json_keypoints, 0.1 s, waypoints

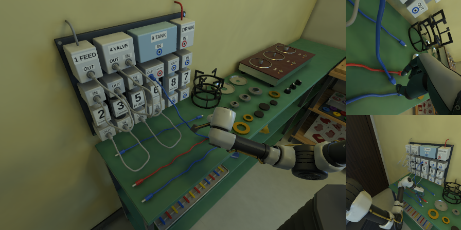R 383 -442 851, -26 -11 -96, 40 -92 0, 13, tips 15 28 124, 15 66 125, 7 44 75, -10 40 66, -22 39 60. Base. Camera 436 169 1481, 17 -72 -67, -97 -24 1
{"arm": {"points": [413.9, -428.5, 965.7, 376.2, -427.0, 850.6, 389.1, -456.9, 850.6], "thumb": [15.1, 27.5, 124.3], "index": [15.3, 66.2, 124.9], "middle": [6.6, 43.9, 74.6], "ring": [-9.6, 40.0, 66.1], "little": [-21.6, 38.8, 59.8]}, "base": [0.0, 0.0, 0.000]}

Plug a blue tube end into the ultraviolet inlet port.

{"arm": {"points": [434.4, -414.7, 942.4, 381.6, -423.2, 833.7, 396.3, -452.3, 833.7], "thumb": [14.5, 27.2, 124.0], "index": [15.1, 65.9, 124.9], "middle": [6.5, 43.9, 74.7], "ring": [-9.6, 39.9, 66.1], "little": [-21.4, 38.8, 59.7]}, "base": [0.6, -0.5, 0.000]}
